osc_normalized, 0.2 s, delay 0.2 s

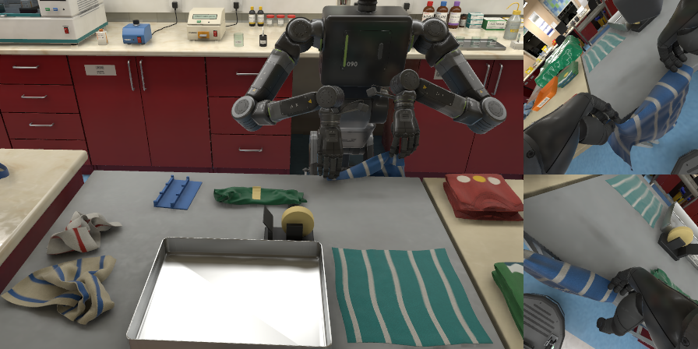R 364 -114 825, -28 -2 -96, 96 7 -28, 58, tips 15 10 124, 21 81 125, 4 83 125, -13 84 121, -28 86 109. L 339 85 866, 0 0 -100, -100 4 0, 0, tips 15 -52 120, 29 -52 124, 3 -58 125, -12 -51 122, -28 -53 109. Base. Camera 1604 -273 1520, -86 -5 -51, -5 100 0

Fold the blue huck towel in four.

[0.115, -0.012, -0.008, 0.000, 0.000, 0.000, -0.27, 0.000, 0.000, 0.000, -0.001, 0.009, 0.000, 0.000, 0.000, 0.000, 0.000, 0.000, 0.000, 0.000, 0.000, 0.000, 0.113, 0.018, -0.036, 0.000, 0.000, 0.000, 1.00, 0.000, 0.000, 0.000, 0.000, 0.000, 0.000, 0.000, 0.000, 0.000, 0.000, 0.000, 0.000, 0.000, 0.000, 0.000, 0.000, 0.000, 0.000]
